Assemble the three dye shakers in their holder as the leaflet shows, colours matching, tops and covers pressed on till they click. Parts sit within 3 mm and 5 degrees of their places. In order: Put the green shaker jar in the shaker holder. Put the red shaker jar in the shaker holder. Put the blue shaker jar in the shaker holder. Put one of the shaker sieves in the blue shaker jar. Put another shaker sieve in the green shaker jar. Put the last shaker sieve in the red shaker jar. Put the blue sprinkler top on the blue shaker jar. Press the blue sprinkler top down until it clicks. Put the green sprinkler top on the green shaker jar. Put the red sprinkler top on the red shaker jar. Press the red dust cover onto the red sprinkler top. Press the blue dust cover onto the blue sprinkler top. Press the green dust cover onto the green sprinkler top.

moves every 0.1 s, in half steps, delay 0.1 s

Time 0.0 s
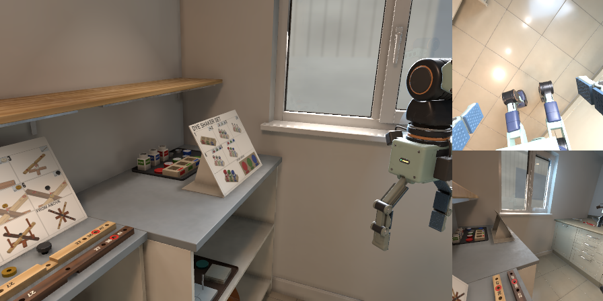C517 R585582381500600501590499543138e608505296

hold
R500496500
R500484500e500482500
R500466500e500464500
R500454500e500456500
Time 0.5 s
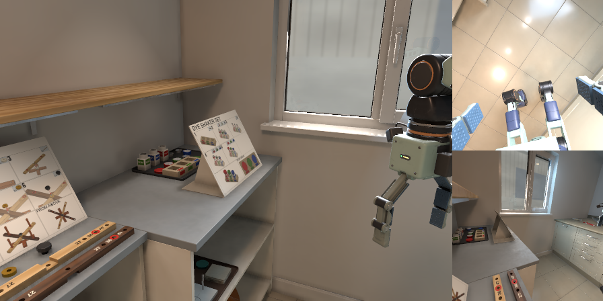C517 R585580381500600501590499543138e608504296

R500446500e500458500
R500452500e500458500
R500456500e500458500
R500462500e500458500
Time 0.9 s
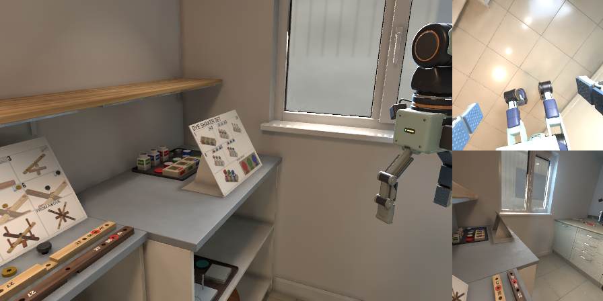C517 R585569381500600501590499543138e608494296

R500460500e500458500
R500464500e500458500
R500474500e499462502
hold
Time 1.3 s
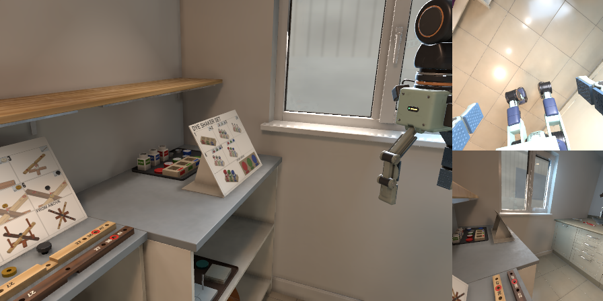C517 R585561381500600501590499543138e608485296

hold
R500500500
hold
hold
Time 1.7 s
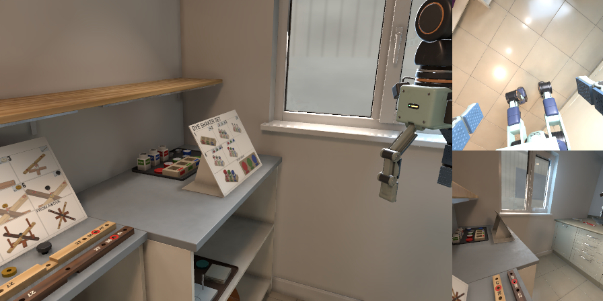C517 R585560381500600501590499543138e608483296

hold
B501499501
B503497502
B506495503
B509492504
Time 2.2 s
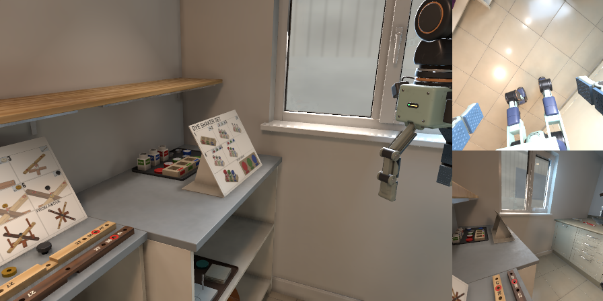C517 R585560382500600501590499544138e608483297

B511490505
B513489507
B515487508
B517485509
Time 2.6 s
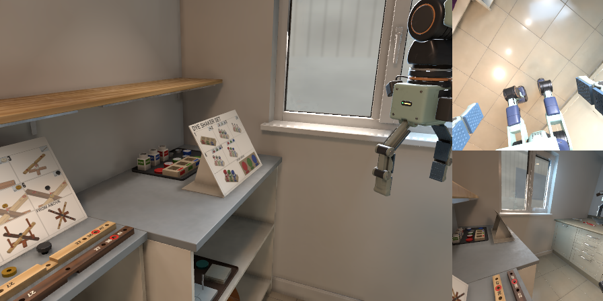C517 R585560388500600501589499545138e609483303

B520483510
B522481511
B524479513
B525477514
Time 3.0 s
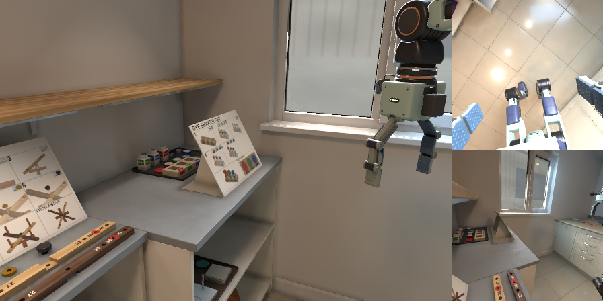C517 R584560399500600501588499548138e611483313

B528476514
B529475515
B531473516
B533471517
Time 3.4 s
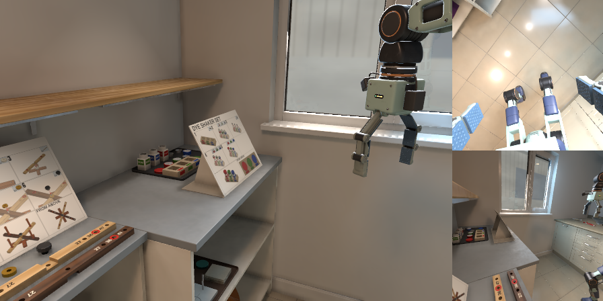C517 R583560413500600501585499552138e614483328

B535470518
B537469519
B537468519
B538467520
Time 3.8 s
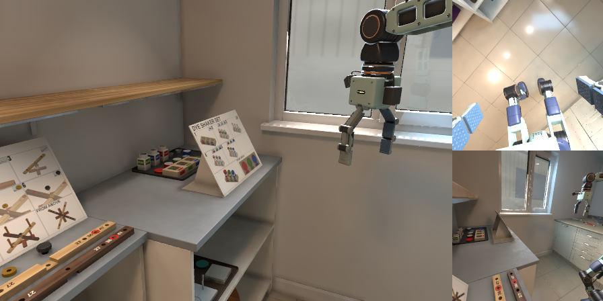C517 R580560431500600501582499557138e616483348

B540465521
B542464521
B542464521
B543463523
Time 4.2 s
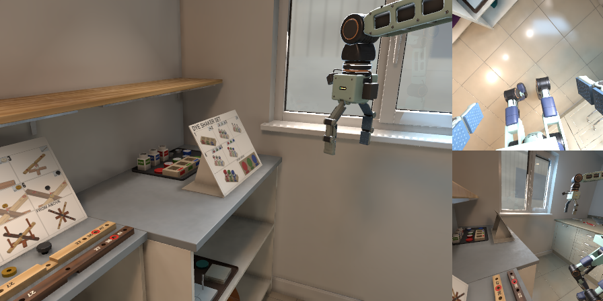C517 R577560451500600501579499562138e617483370

B544462523
B545462523
B546461523
B546461523
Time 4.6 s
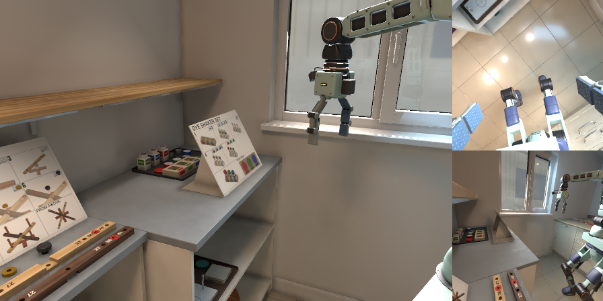C517 R571560473500600501574499567138e617483394

B546461524
B547460525
B546460524
B547460524
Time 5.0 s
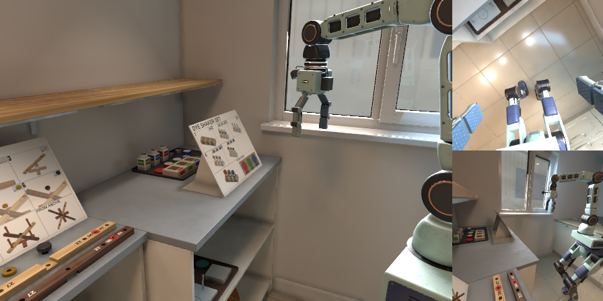C517 R563560494500600501569499572138e615483420

B546461523
B545461523
B544462523
B545462524
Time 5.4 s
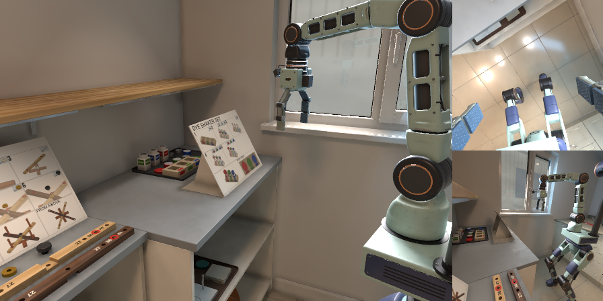C517 R554560516500600501564499577138e611483445

B544463523
B543463522
B542463522
B542464521
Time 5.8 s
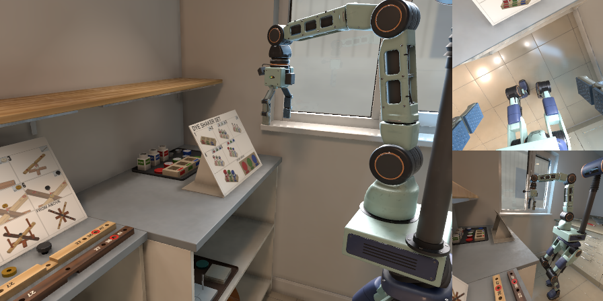C517 R543560536500600501558499581138e605483469

B540466520
B539467520
B537468520
B536469519
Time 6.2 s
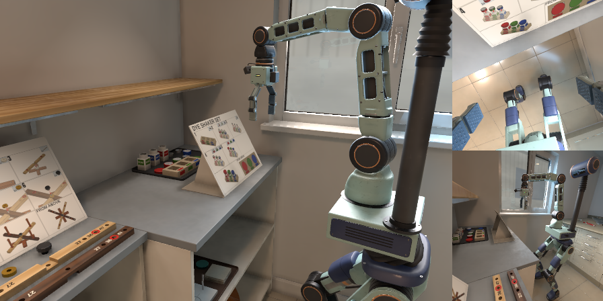C517 R533560553500600501553499585138e599483491

B535470518
B534471517
B532472516
B529474515
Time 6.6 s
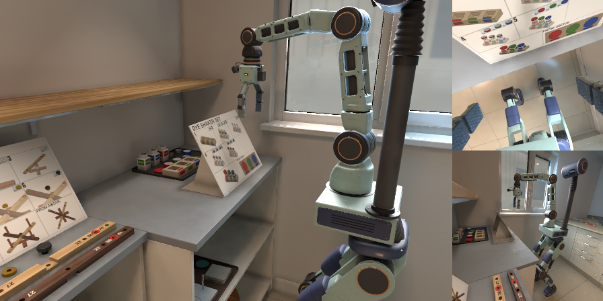C517 R523560568500600501548499588138e592483509

B527476514
B526478514
B524480513
B521481511
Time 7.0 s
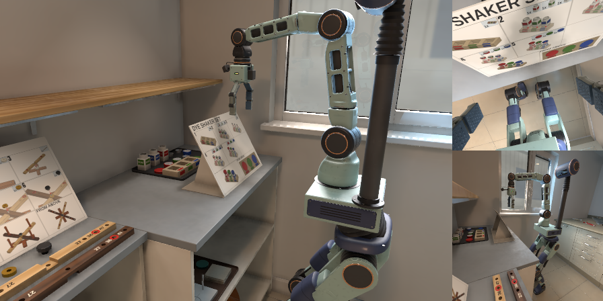C517 R515560579500600501544499590138e586483524

B519483510
B518485509
B516487508
B513488507
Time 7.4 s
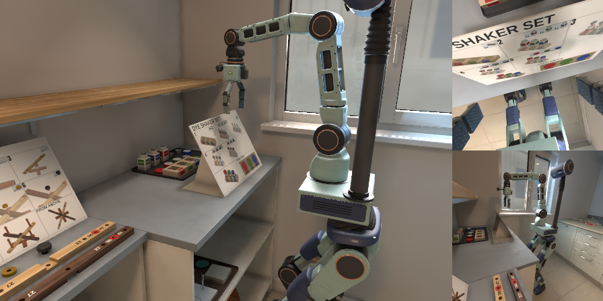C517 R508560586500600501542499591138e581483534

B510490506
B508492504
B506495503
B504497502
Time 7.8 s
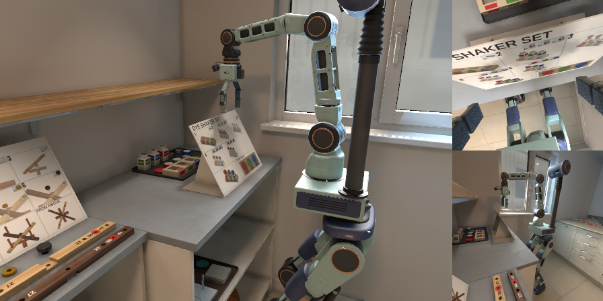C517 R505560590500600501540499591138e578483540

hold
hold
hold
R474492496503504507460
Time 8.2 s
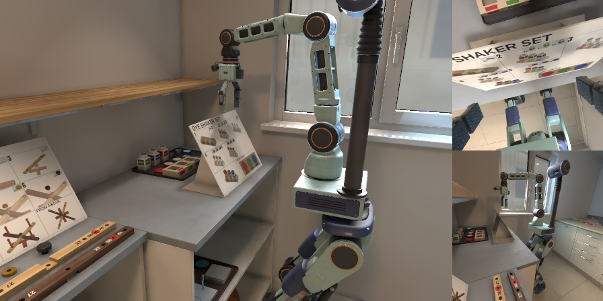C517 R505560590500600501540499592138e578483541

R446484491506510515460
R424480485511514519460
R413480485512514523460
R403486483516516526460
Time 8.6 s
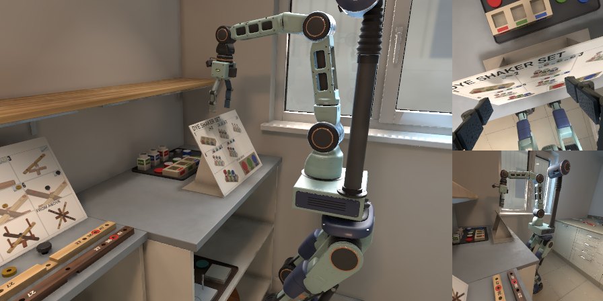C517 R492557588489599507547499588106e577483540

R399492482516516528460
R399504478516516528470
R404518478518518527500
R405538476520518526500
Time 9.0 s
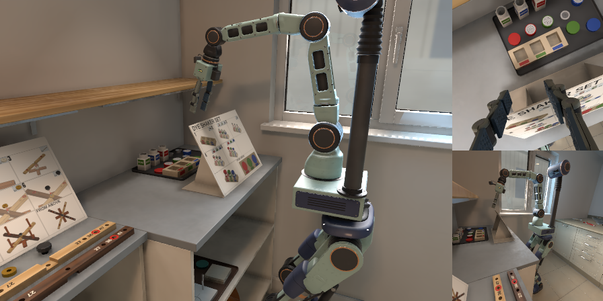C517 R471556584472594521558499581055e574483540

R408552474519516524500
R414564478518514523500
R418570481518512523500
R419574485518510521500
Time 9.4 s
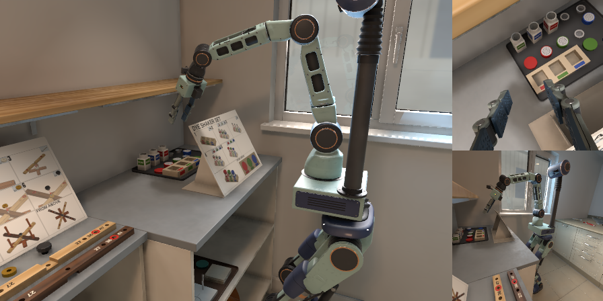C517 R451568579460584537567499574055e564485539

R420574491516506517500
R418574507514502513500
R423572522512498512500
R426568545508492509500
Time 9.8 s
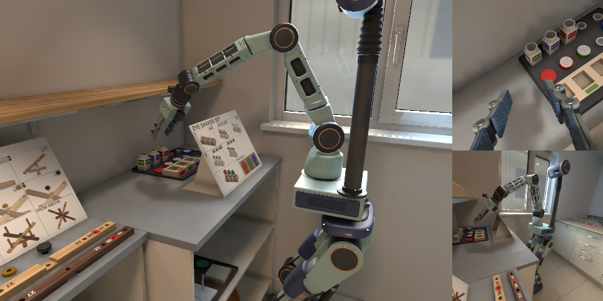C517 R433583578453574547570499571055e548492537

R433560561505486507500
R448554581502480504500
R466550589502474504500
R486546593502470504500
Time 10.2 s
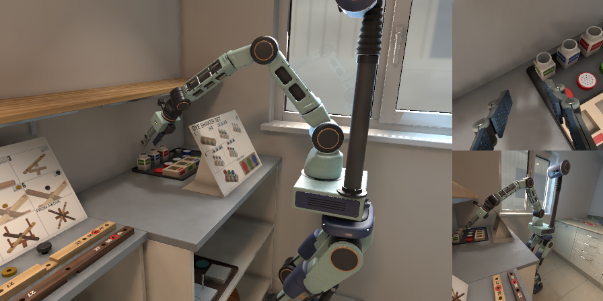C517 R420596591445571543562500579055e533501542

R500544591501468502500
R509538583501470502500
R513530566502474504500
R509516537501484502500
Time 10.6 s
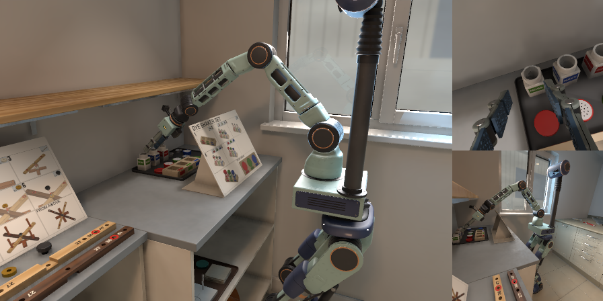C517 R420605609436570531543500590055e533506561

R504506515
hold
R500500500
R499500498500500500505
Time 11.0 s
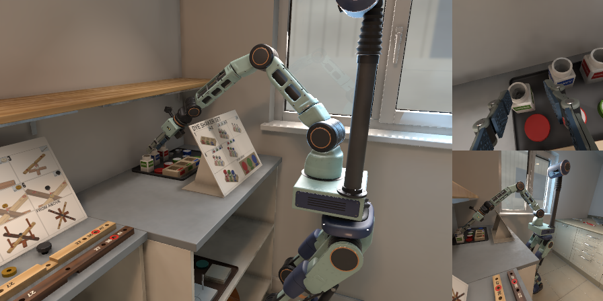C517 R420606612434570528539500592055e536508569

R493506490499504498500
R485518480498510496500
R476532480500510496500
R475544487500508496500
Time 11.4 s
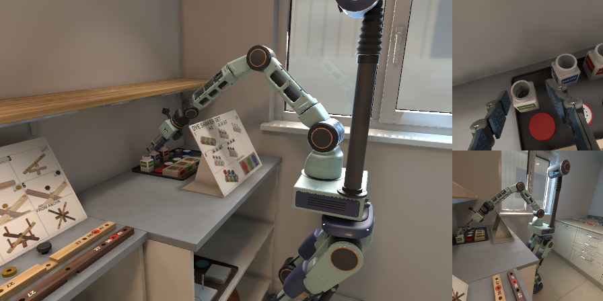C517 R418609609436571530543500590060e533509566

R478548501
R483544505
R487532506
R491520504
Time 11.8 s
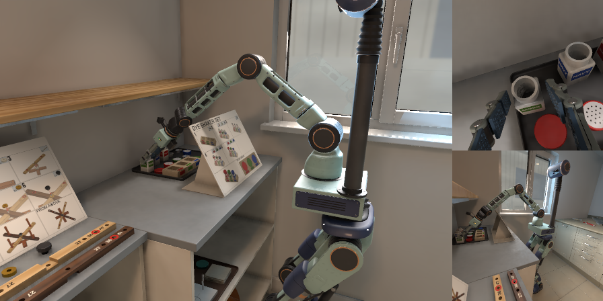C517 R414619609438572532545499589060e524516563

hold
hold
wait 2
R500502500500500500479
hold
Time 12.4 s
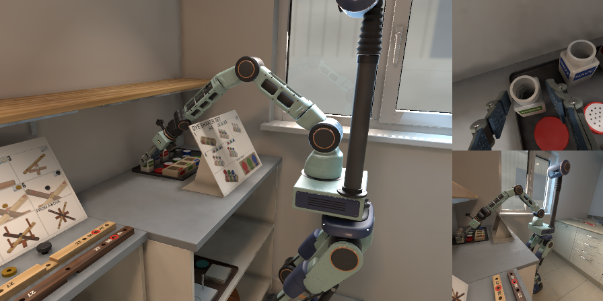C517 R413620609438572532545499589060e522518562

hold
hold
hold
hold
